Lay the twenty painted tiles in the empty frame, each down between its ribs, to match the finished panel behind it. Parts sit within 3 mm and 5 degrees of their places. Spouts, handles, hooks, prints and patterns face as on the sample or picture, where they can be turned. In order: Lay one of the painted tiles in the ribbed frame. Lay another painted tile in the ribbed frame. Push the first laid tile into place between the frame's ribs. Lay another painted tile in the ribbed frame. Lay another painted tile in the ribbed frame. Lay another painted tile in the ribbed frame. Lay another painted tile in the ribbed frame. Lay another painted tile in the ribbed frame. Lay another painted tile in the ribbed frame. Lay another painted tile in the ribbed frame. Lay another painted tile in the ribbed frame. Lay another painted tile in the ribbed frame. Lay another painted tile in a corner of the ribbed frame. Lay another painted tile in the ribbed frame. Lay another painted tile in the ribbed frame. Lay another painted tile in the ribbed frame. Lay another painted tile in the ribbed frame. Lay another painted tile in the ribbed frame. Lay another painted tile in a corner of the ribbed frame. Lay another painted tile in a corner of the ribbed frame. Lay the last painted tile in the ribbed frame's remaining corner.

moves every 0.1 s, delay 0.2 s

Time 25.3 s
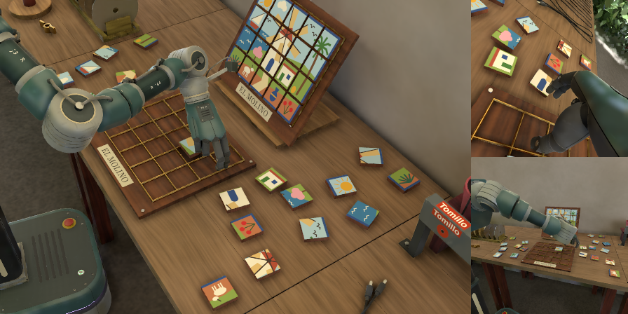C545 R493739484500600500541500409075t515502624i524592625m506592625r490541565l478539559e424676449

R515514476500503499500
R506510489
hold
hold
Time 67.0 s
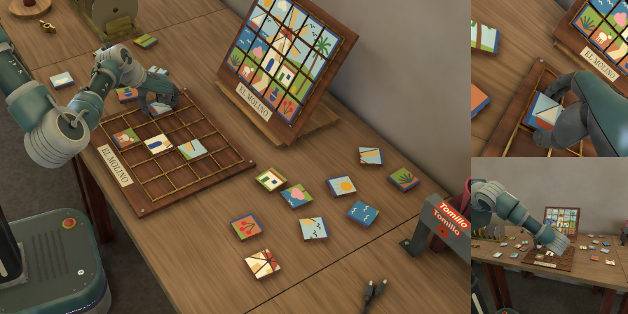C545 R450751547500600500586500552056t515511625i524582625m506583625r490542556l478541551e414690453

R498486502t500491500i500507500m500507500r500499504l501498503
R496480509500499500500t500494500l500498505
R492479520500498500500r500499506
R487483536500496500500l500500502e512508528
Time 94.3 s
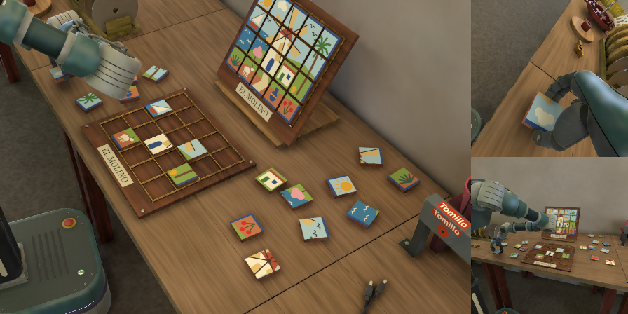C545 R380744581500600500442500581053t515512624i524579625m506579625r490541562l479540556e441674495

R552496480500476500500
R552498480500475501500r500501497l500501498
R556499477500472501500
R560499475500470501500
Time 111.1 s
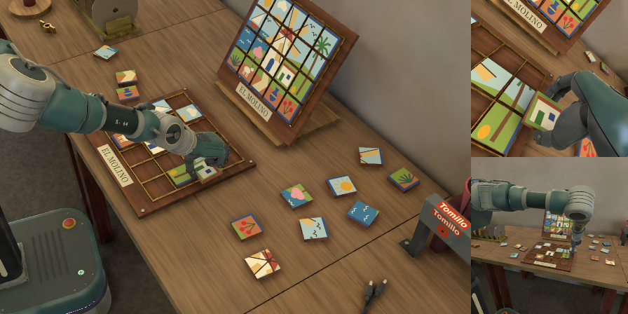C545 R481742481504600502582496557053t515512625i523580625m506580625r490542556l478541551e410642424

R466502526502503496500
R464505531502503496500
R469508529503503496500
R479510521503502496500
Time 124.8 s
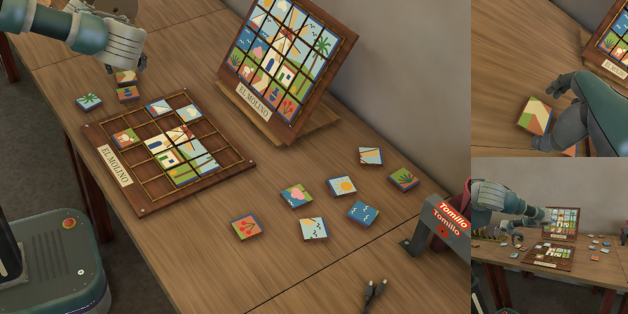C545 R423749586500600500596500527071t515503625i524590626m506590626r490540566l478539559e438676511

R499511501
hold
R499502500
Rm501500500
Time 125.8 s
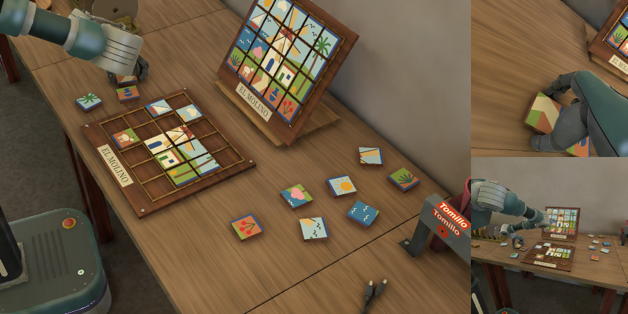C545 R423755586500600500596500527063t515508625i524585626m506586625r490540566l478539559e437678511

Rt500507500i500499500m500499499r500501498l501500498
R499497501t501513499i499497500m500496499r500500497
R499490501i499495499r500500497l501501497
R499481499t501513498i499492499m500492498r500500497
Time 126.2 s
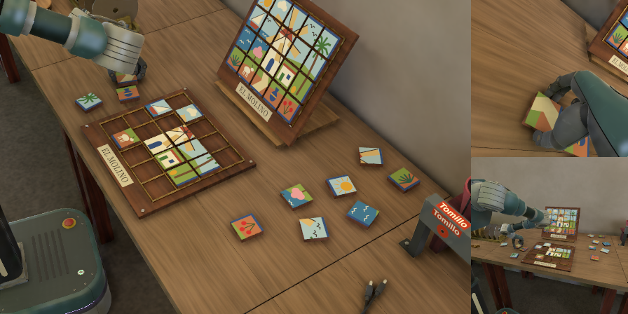C545 R423754586500600500596500527054t515512625i524581626m506582626r490540565l479539558e437678511

R501474490500504500500i500491499r500500497l501500498
R504472479500509500500r500500497l500500498e508489485
R507477463500517500500i500493499r500500497l500500498e507493476
R509485450500523499500e504499466
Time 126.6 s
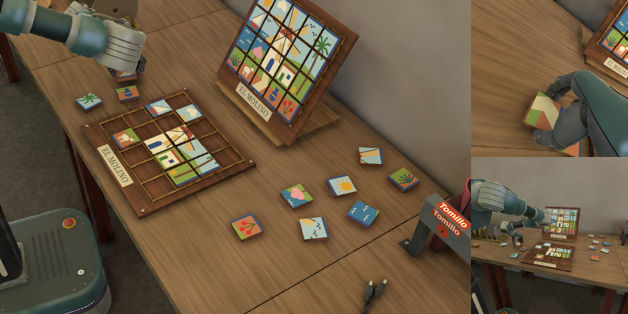C545 R423747584500600500597500524053t515513624i524580625m507580625r490540561l479540556e439675508

R511494440500527500500r500501497l500501498e500504458
R512498438500528500500e498504454
R513501437499529500500e496503452
R512501437499529500500r499501498l500501498e493502451
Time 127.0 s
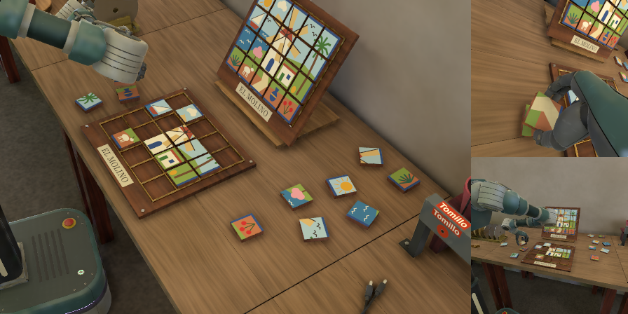C545 R427741563500600501600500492053t515512624i524580625m507580625r490541558l479540553e440675492

R512500437500529502500e491497447
R512500437501528503500e488493443
R513500437502528504500r500502499e485487441
R513500437503528504500e482483441
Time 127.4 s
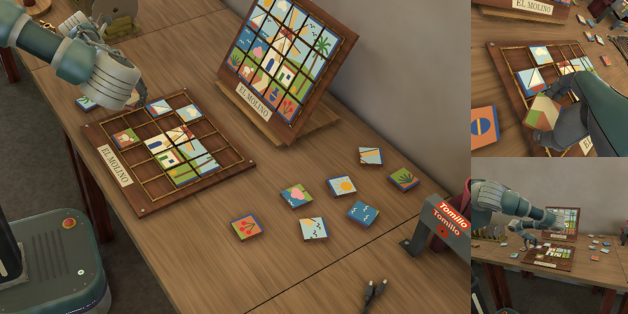C545 R432741538498600501589502454053t515512624i524580625m507580625r490542556l478541551e436674471

R512502440503527504500e480481445
R511505445504525504500e479479451
R508508458504519503500
R506510472504513503500
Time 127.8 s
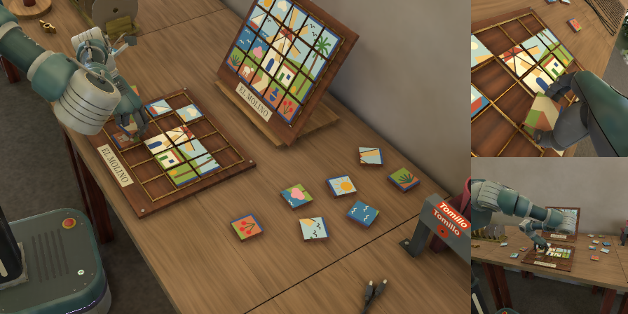C545 R437742513494600507565509425053t515512624i524580625m507580625r490543555l478542551e428667449

R502507487
R500503496
hold
hold
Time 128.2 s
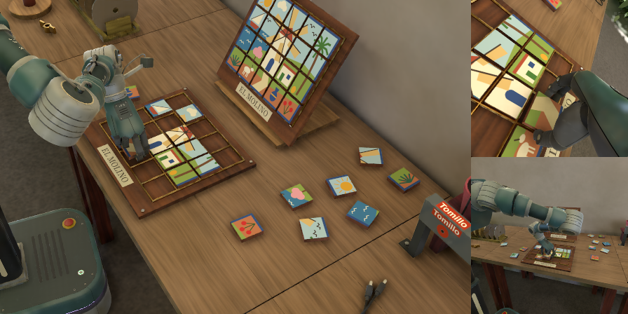C545 R439746503492599513552515416053t515512624i524580625m507580625r490543555l478542551e425665443

R499499500
R499499500500501500500
R500501499
R500504498
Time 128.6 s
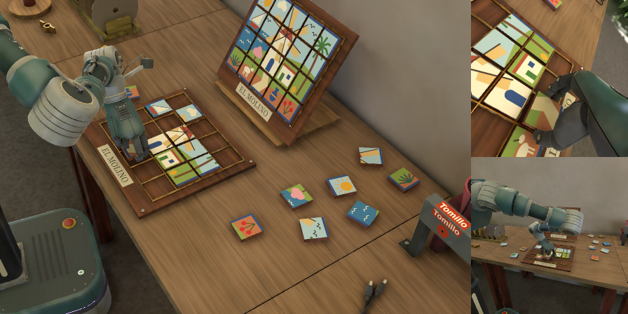C545 R439746503492599513552515416053t515512624i524580625m507580625r490543555l478542551e425665443

R500506498
R500507499
R499506500
R499504501
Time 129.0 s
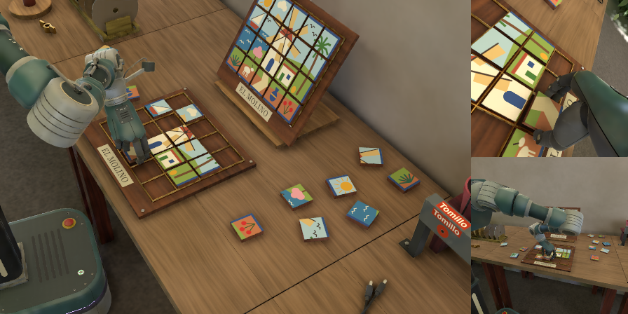C545 R440748502492599513552515416053t515512624i524580625m507580625r490543555l478542551e424665443

R499502501
hold
hold
hold
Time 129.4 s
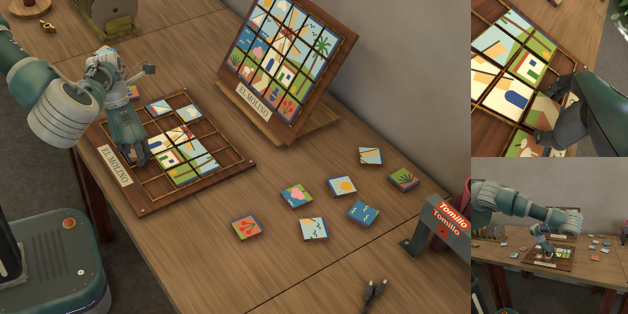C545 R440749502492599513552515416053t515512624i524580625m507580625r490543555l478542551e424666443

R498500500500499500500t500507500i499497500m500497500
Rt500501500i500499500m500499500
R498500500t500499500i500501500m500501500
Rt500499500i500502500m500502500
Rt500498500i500503500m500502500
R499498501t500497500i500503500m500503500
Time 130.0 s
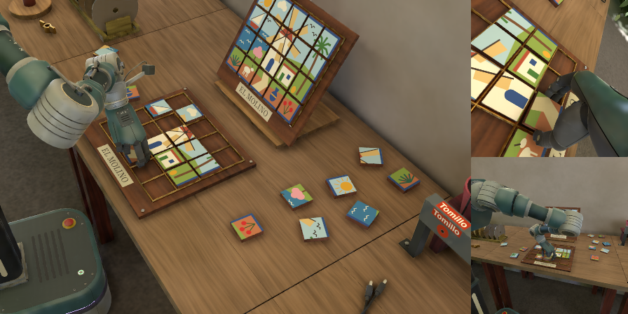C545 R440750502492599513552515416056t515511624i524581625m507582625r490543555l478542551e424666443

R499493501t500493500i500507500m500507500r500498504l500499503
R498488502500498499500
R497483509499494499500r500498507l501498506
R494482520498488498500i500502500r500500504
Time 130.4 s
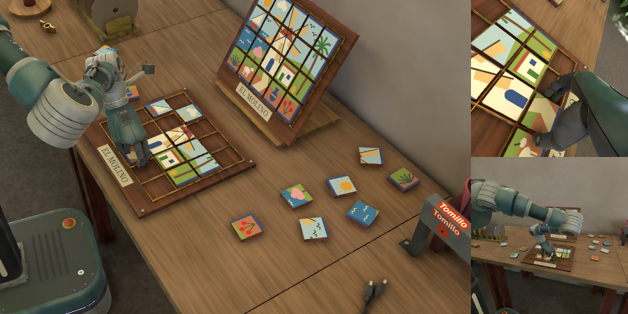C545 R440748502492599513552515416066t515506625i524587625m507587625r490542558l478541552e424665442

R491485536497480497500r500500504l500500503
R488491548496472496500r500500502l500500502e520512535
R486495557496467496500r500500502e522514544
R486498559496465495500r500500502e521512546
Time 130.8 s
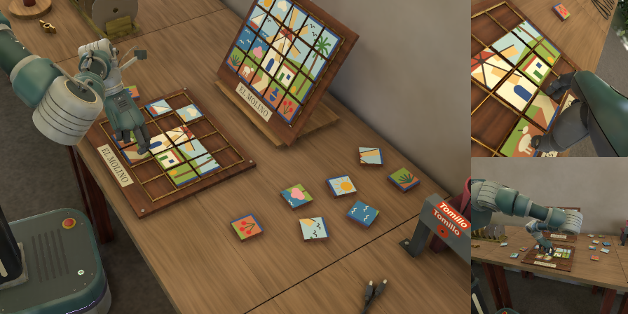C545 R437742512493599508569511428071t515503624i524590625m507589625r490541563l478540557e429668450

R485499559498465496500l501500501e516511545
R485500558499465496500r500499501e514507543
R486499558499465497500r500499501e513503541
R486500558500465497500l500500501e512499540
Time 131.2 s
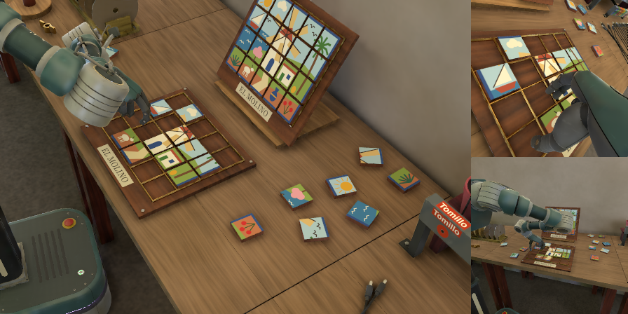C545 R433741535496600501595504468071t515503624i524590625m507589625r490541565l479539559e437672469

R487503556501467498500e510497536
R487508551501470499500e507497532
R490513539500476499500
R493515527501484500500
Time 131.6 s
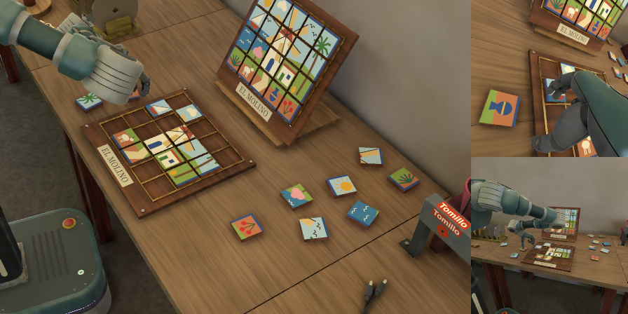C545 R428742557500600500599500515071t515503624i524590625m507589625r490540566l479539560e441672485

R496511513501492500500
R497505504
hold
R499500500
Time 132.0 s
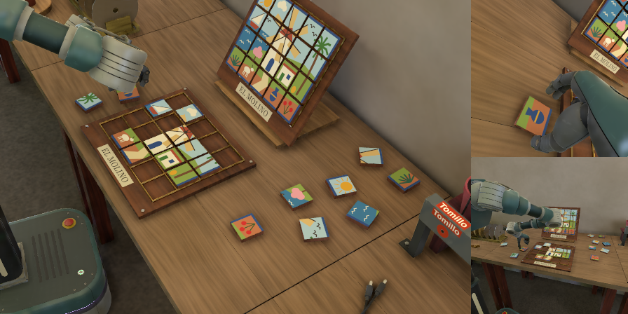C545 R426747567500600500594500534071t515503624i524590625m507589625r490540566l479539560e441673489

hold
hold
R499511501
R499521501
R499523501e496509503
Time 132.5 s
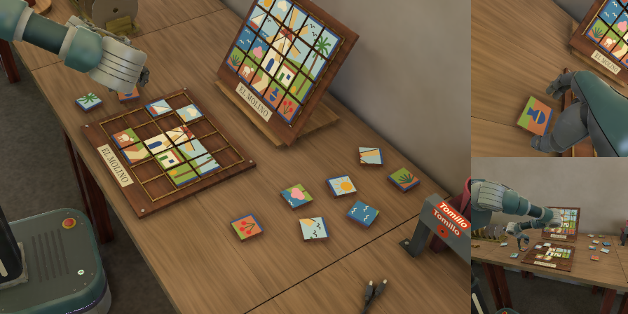C545 R426747567500600500594500534071t515503624i524590625m507589625r490540566l479539560e441674489

R499516501
hold
R499503500
Rm500501500
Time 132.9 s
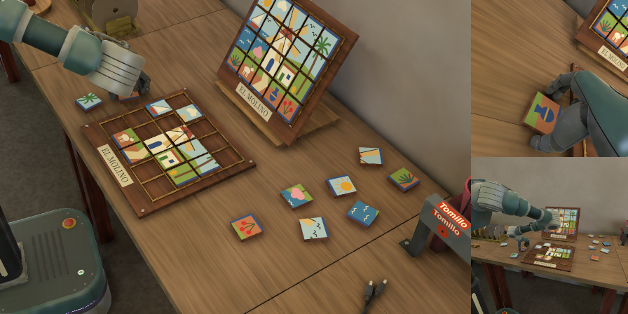C545 R426755567501600500594499534071t515503624i524590625m507589625r490540566l479539560e439677490

Rt500501500
hold
R499500500t500505500i500494500m500494501
R499498500t500511500i500488500m500489501
R498497500t500512500i500488500m500488500
R498498500t500510500i500495500m500495500
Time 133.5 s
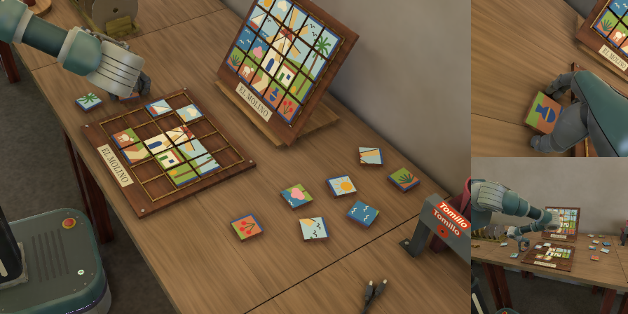C545 R426755567500600500594499534067t515505624i524587625m507588625r490540566l479539560e439677490

Rt501500500
Rt501505500i499498500m500498500r500500499l500500499
R499494501t501510499i499494500m499494499r500500497l500500497
R499485501t500513499m499493499l501500497
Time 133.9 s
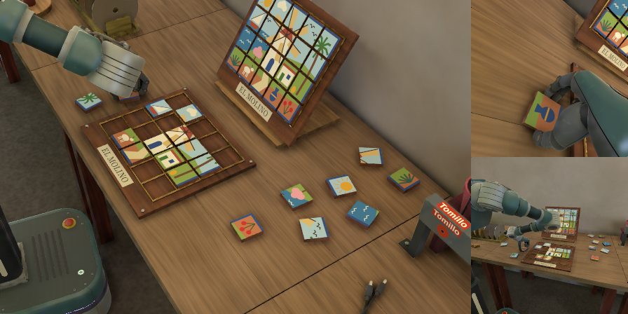C545 R426755567500600500594500534055t515511625i524581625m507581626r490540566l479539560e439677490

R501476496500503500500i500494499r500500497
R503471486500507500500t500514498i500492499m500492498r500500497l501501498e506485488
R506474473500514500500l501500498e504487479
R510481459499521500500r500500497l500500498e499492470
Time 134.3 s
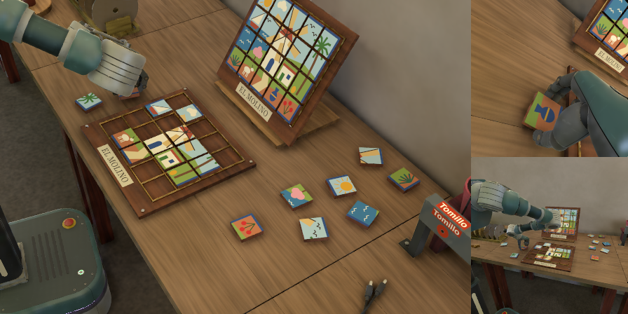C545 R427748566500600500595500532053t515512625i524580625m506580626r490540563l479539557e441673487

R513491448499526500500m500493499r500500497l500500498e494497461
R515496443500529500500e491497457
R516499442500530500500i499493499r500501497l500501498e489496456
R516500442500530500500e487494457
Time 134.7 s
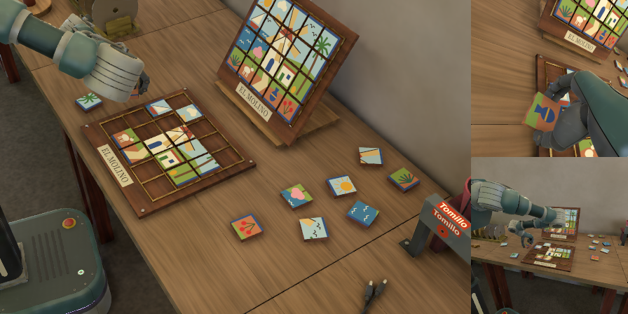C545 R431742548500600500600500503052t515512624i524579625m506579625r490540559l479540554e439671473

R516500441500530501500e485490456
R516500441500530503500r499501499l500501499e483486455
R517499441501530504500e481482454
R517499441502530504500e479479455
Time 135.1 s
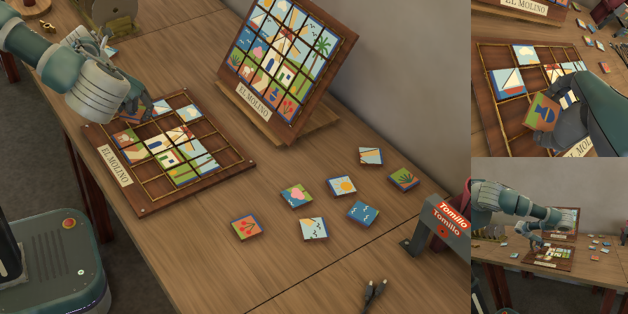C545 R438742525499600501592501462052t515512624i524579625m506579626r490541557l479541552e433667456

R516501443503529504500r500502499l500500499e477478457
R515504446504527504500e477478463
R512507455504523504500
R509509467504517503500
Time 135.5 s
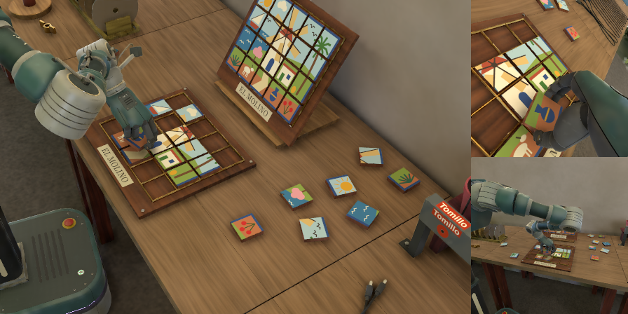C545 R444742501494600506569508428052t515512624i524579625m506579626r490542556l478542551e424659440

R505508481503510502500
R501504492
R499501499500501500500
hold
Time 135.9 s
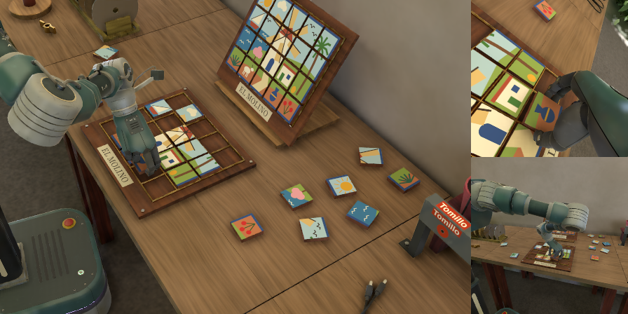C545 R447745489492599513552515416052t515512624i524579625m506579626r490543556l478541551e420656434

hold
hold
R500501499
R501504498500499500500
R501506498
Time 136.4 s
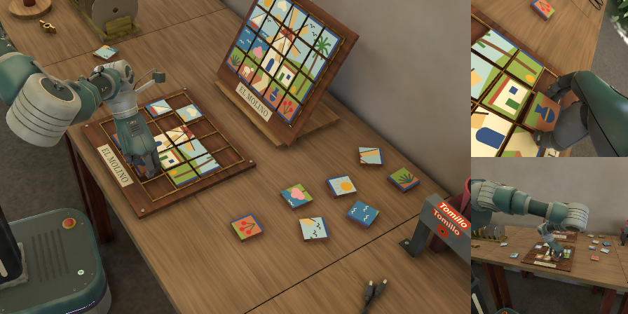C545 R447746489492599513552515416052t515512624i524579625m506579626r490543556l478541551e420656434

R501507499
R500506500
R499505500
hold
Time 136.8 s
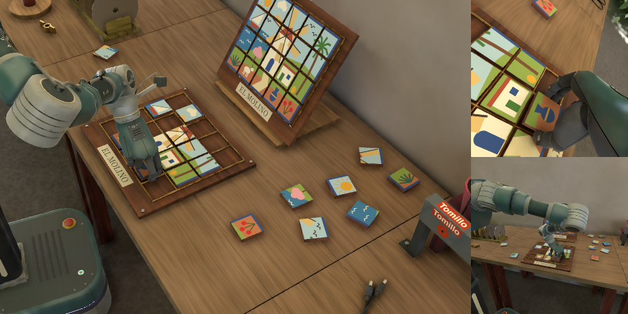C545 R448749488492599513553515416052t515512624i524579625m506579626r490543556l478541551e420657435

hold
hold
R499500501t500511500i500495500m500495499
Rt500504500i500498500m500498500
Rt500499500i500501500m500501500
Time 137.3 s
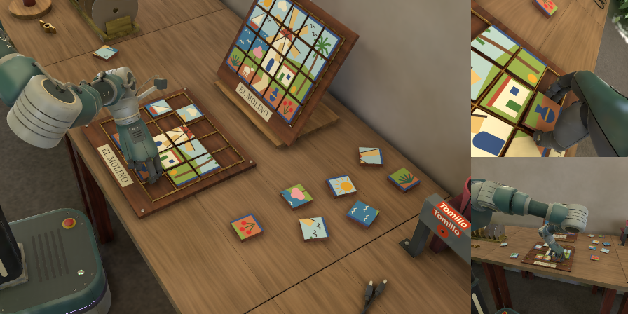C545 R448749488492599513553515416053t515511624i524579625m506579626r490543556l478541551e420657435

Rt500499500i500501500m500501500
Rt500498500i500502500m500502500
R498499501t500498500i500503500m500502500
R498493501t500495500i500506500m500506500r500499501l500499501
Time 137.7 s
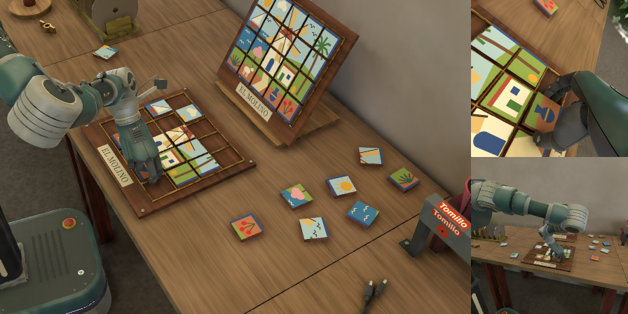C545 R448750488492599513553515416057t515509624i524581625m507581626r490543556l478541551e420658435

R500487500t500494500i500508500m500509500r500499502
R507482495499500499500t500496500r500498506l501498505
R517482488498501499500r500499504l501499504
R531485479496502498500
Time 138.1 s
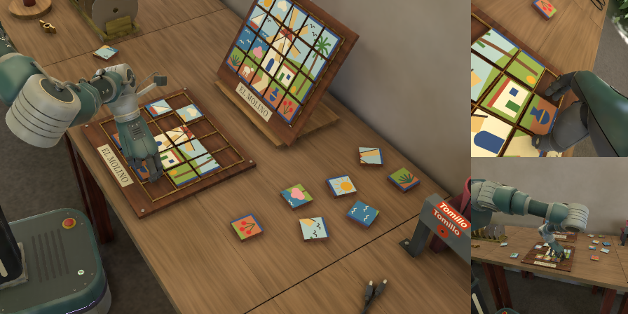C545 R449746488492599512553514416070t514504624i524589626m507589626r490542558l478540553e419656434

R542490472496502497500r500498503l500500502
R550495467495502497500r500498503
R552497464495502497500r500499503l500500502e503494501
R553498464496502497500r500500502e506495504
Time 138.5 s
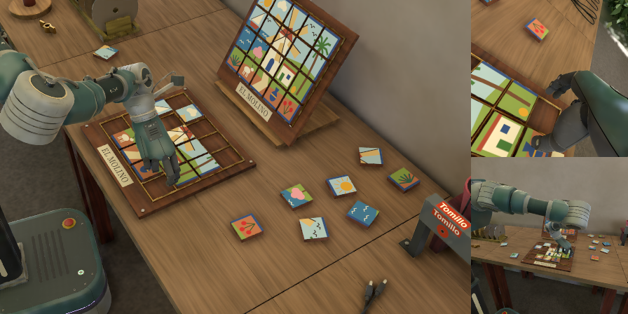C545 R465741477496600507551508414071t514503624i524589625m507590626r490539563l478539556e418652432

R553498464497502497500l501500502
R553499464497502497500r500501501
R552500464498503498500r500501501
R550503466498502498500l500500501
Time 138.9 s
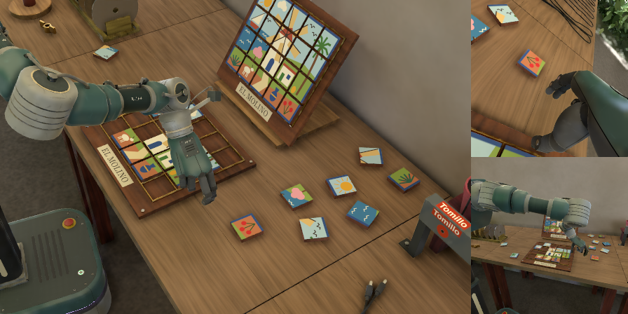C545 R487741462499600502549502413071t514503624i524589625m507590626r490539565l479539559e421652434

R547507469499502499500
R535512477499501499500
R523514485
R510510493499501499500
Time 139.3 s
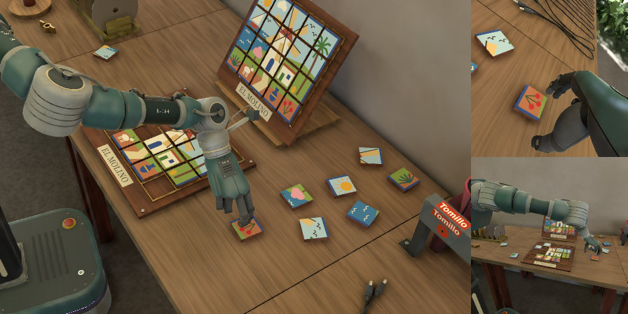C545 R505744449499600500546501411071t514503624i524589625m507591626r490540566l479539559e426655440

hold
hold
hold
hold
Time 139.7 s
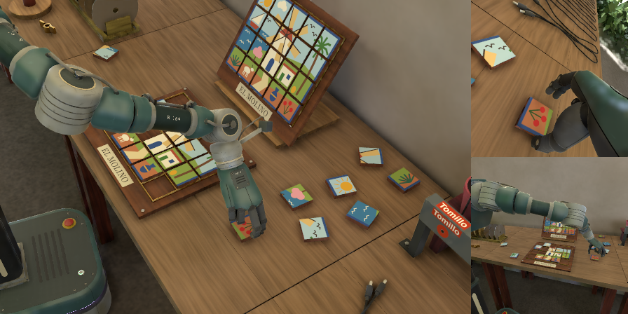C545 R508747447500600500546500411071t514503624i524589625m507591626r490540566l479539559e428657443

R499511501
R499522502
R498524502e506511513
R498515501
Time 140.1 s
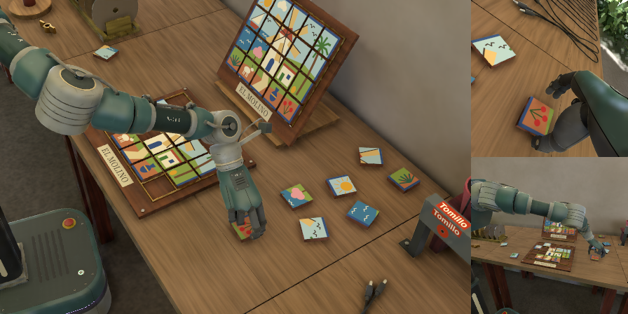C545 R508751447500600500546500411071t514503624i524589625m507591626r490540566l479539559e429660445

R499506501
hold
hold
R498499501501499500500t501503500i500498500m500497500
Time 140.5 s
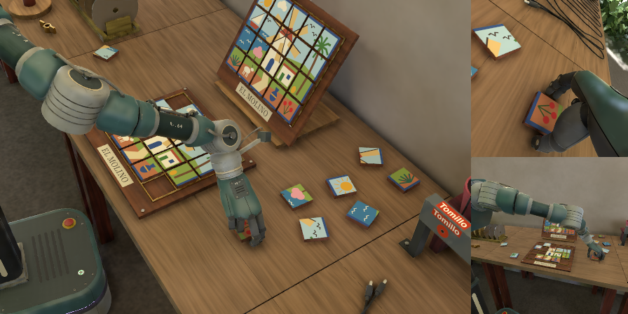C545 R508755447500600499545499411071t514503624i524589625m506590625r490540566l479539559e430661447

R498497501t501508500i500492500m500492500
Rt500512500i500488500m500488500
Rt500506500i500494500m500492500
Rt500505500m500498500
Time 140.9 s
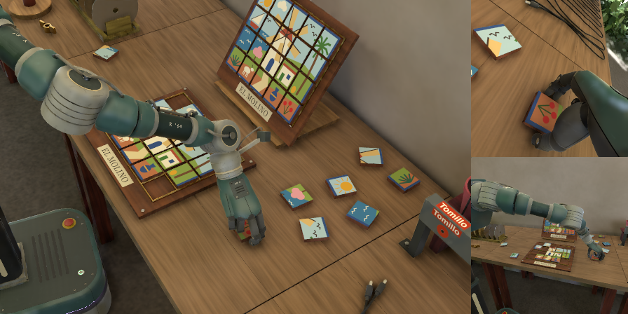C545 R508754447500600500546500411057t515510624i524582626m506583625r490540566l479539559e429661446

R498496500t501509499i499497499m500498499r500500497l500500498
R498488500t501513499i499495500m500496499l501500497
R498479501500499500500m500495499r500500497
R497472505500494500500t500513499i499492500m500493499r500500497l501501497
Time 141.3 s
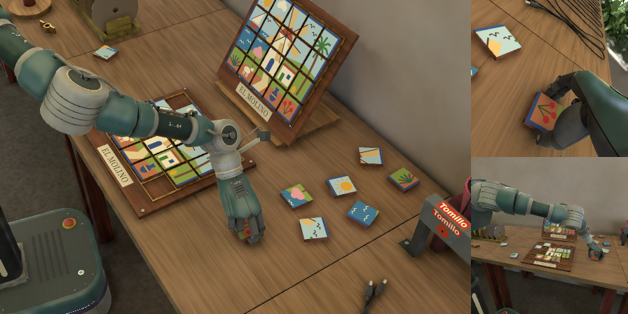C545 R508753447500600500546500411053t515513624i524581625m506582625r490540564l479539558e429660445

R495471510500486500500m500492499r500500497
R491476517500474500500r500500497l500500498
R488484523500465499500i500492499m500493499r500500497l500500498
R485492526500459499500
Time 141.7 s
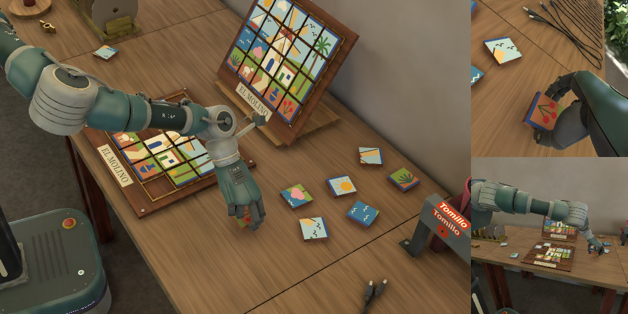C545 R507743450500600500562500421053t515513625i523581626m506581625r490540560l479540555e425654438

R483497527500457499500t501514498r500501498l500501498
R481499527500456500500e484489484
R479499526500455500500e486487486
R478499524500455500500i499493499r499501499l500501499
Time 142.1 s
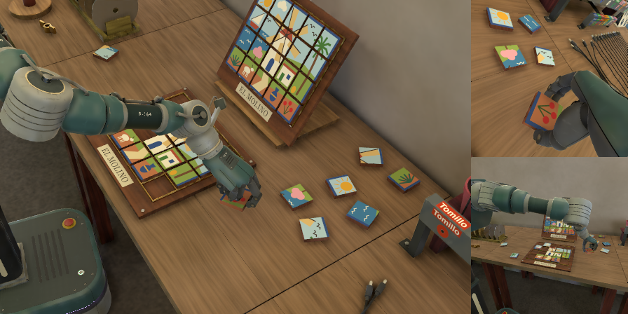C545 R501741461500600500595500468052t515513624i524580626m507581625r490541558l479541552e417649430

R477499522500457499500
R479499517501464499500
R482499513501471500500r500501499l500500499
R484499511500475500500
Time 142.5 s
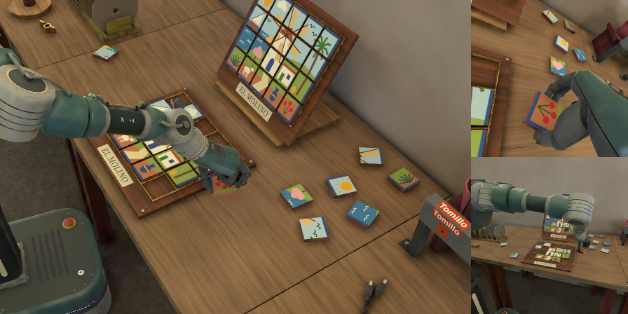C545 R492741469500600500597500525052t515513624i524580625m507581625r490542557l478542552e412645426

R484500510500476500500
R484500508500477500500
R484499507500478500500
R484498508500478500500
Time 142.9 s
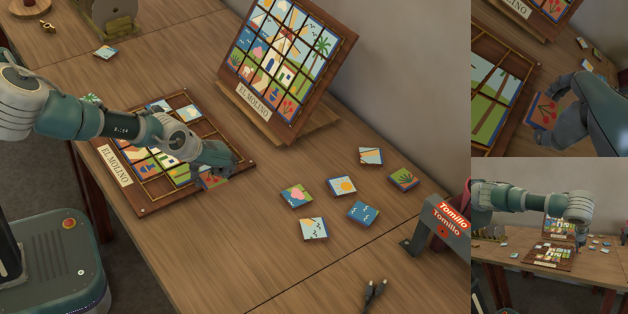C545 R487741473500600500583500555052t515513624i524580625m507581625r490542556l478542551e411643425

R482498509500476500500
R479498509501471500500
R475498508501465499500
R471498507502461498500
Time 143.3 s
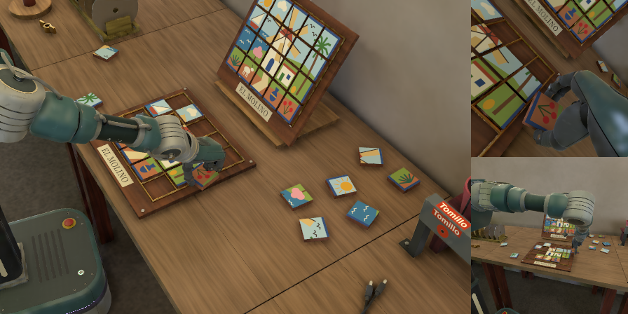C545 R480741475500600499561501579052t515513624i524580625m507581625r490542556l478542551e410644424

R468499505504458498500
R467499502505456499500
R468499500506455499500
R470502498505456500500
